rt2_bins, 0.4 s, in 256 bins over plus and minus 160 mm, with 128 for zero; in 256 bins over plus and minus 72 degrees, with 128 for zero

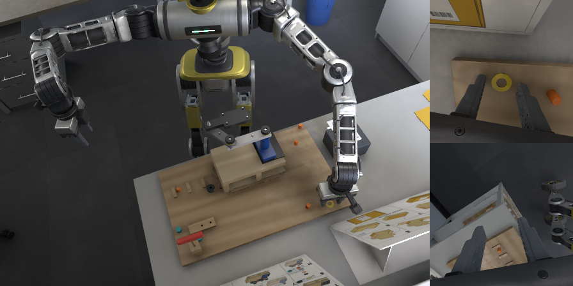R 431 -366 303, 0 0 -100, -100 0 0, 44. L 552 402 42, 0 0 -100, 18 -98 0, 42. Base. Camera 980 135 1109, -53 -10 -84, -3 99 -10

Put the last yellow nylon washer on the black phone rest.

0 128 128 128 128 128 128 154 128 128 122 127 127 128 157 128 128 128
